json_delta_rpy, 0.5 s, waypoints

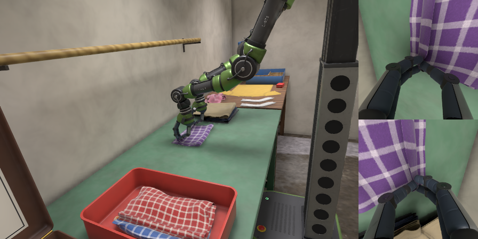R 589 -7 38, 42 2 -91, 91 5 42, 0, tips 0 -10 144, 12 1 146, -12 1 145. L 578 216 39, 42 2 -91, -90 -4 -42, 0, tips 0 11 144, 12 0 145, -12 -1 145. Base. Camera 41 1173 521, 45 -83 -33, -89 -45 -10

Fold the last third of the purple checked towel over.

{"right": {"position": {"x": 6.9, "y": 0.3, "z": -7.6}, "thumb": {"thumb_x": 0.0, "thumb_y": 28.9, "thumb_z": -17.6}, "index": {"index_x": 0.0, "index_y": -22.4, "index_z": -13.3}, "middle": {"middle_x": 0.0, "middle_y": -20.3, "middle_z": -12.3}}, "left": {"position": {"x": 6.3, "y": 0.0, "z": -7.6}, "rotation": {"roll": -0.1, "pitch": -0.1, "yaw": 0.0}, "thumb": {"thumb_x": 0.0, "thumb_y": -28.2, "thumb_z": -17.1}, "index": {"index_x": 0.0, "index_y": 21.4, "index_z": -12.7}, "middle": {"middle_x": 0.0, "middle_y": 19.7, "middle_z": -11.7}}}
